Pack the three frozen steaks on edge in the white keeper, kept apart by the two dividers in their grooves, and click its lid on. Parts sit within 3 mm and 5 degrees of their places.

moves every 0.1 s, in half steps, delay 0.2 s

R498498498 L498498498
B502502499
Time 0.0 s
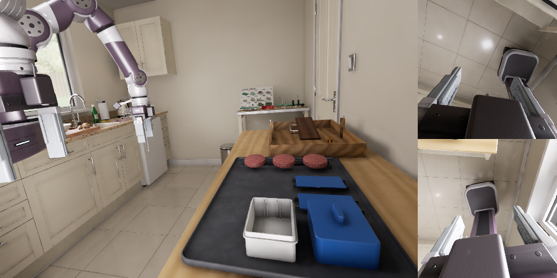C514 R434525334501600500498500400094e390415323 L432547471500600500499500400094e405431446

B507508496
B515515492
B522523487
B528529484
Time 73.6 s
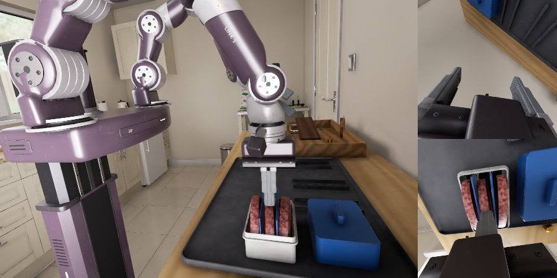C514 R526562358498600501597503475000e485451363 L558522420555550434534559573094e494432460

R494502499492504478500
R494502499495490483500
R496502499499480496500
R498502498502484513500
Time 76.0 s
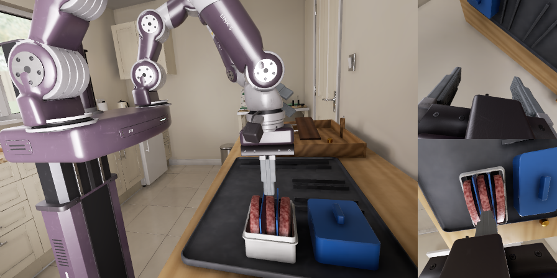C514 R526556359501600499596499471000e482445364 L558522420555550434534559573094e494432460

hold
R499508508502496502500
R499518514501494504500
R503520517501494504500
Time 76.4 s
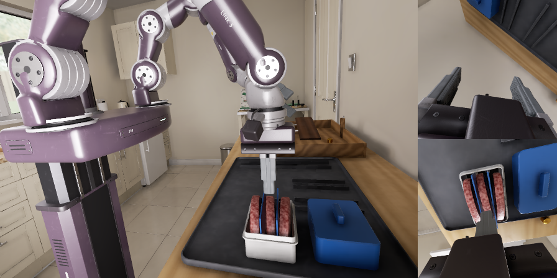C514 R526556358500600500595500470000e482445363 L558522420555550434534559573094e494432460

R503520515501492504500
R501516508
R497510504
R498508500
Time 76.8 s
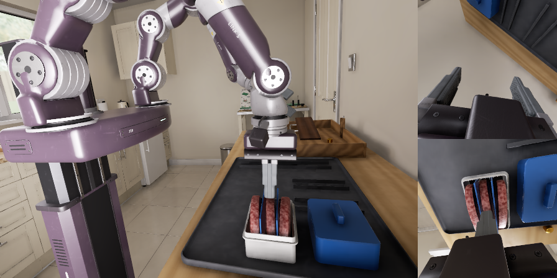C514 R527560361497600501597504475000e485449365 L558522420555550434534559573094e494432460

R498508500
R496504497500506500500
R497504493500510500500
R496504491500512500500
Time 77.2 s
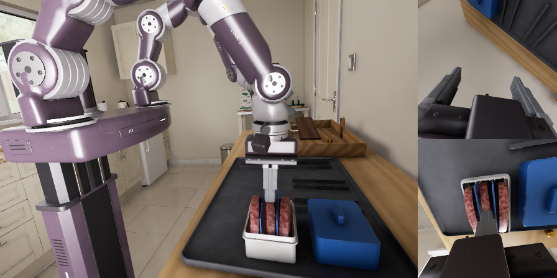C514 R527562362496600501597504475000e486451365 L558522420555550434534559573094e494432460

R496504489500512498500
R492504488499506496500
R490504488498502491500
R490504490498500489500
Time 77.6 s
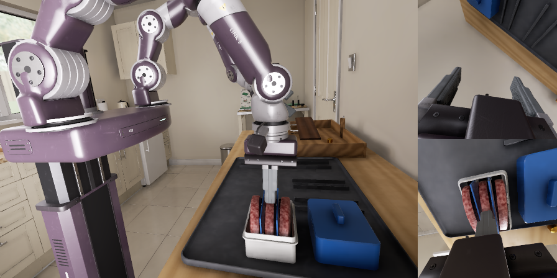C514 R527562360497600501595503467000e486451364 L558522420555550434534559573094e494432460

R491502492498498491500
R495502495497496495500
R496504497498492498500
R494504499500490500500
